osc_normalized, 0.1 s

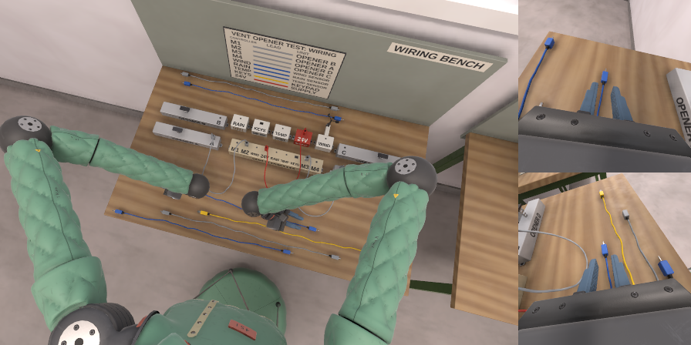R 485 -147 56, -4 -82 -57, -100 5 0, 25. L 515 400 55, 4 81 -58, 100 -5 0, 25. Base. Camera 304 -46 1265, 27 7 -96, 24 -97 0

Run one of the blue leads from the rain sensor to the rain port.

[0.000, -0.024, -0.019, 0.000, 0.000, 0.000, 0.55, 0.002, 0.022, -0.018, 0.000, 0.000, 0.000, 0.55, 0.000, 0.000, 0.000]
